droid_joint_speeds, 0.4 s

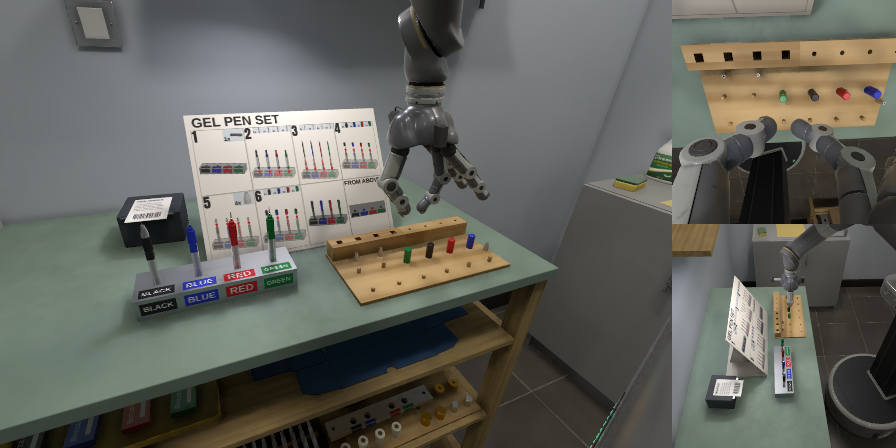R joints 4 45 -33 104 19 48 44, 529 -277 139, -2 -4 -100, -35 -94 4, 14, tips 0 -20 175, 30 125 157, 0 18 178, -30 125 157. Torso joints 868. Camera 169 194 389, 69 -56 -46, -62 -79 3

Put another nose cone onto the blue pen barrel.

[0.64, 0.14, 0.27, -0.18, -0.08, -0.14, -0.91, 0.91, 0.000, 0.000, 0.000, 0.000, 0.000, 0.000, 0.000, 0.000, 0.000, 0.000, 0.000, 0.000, 0.000]
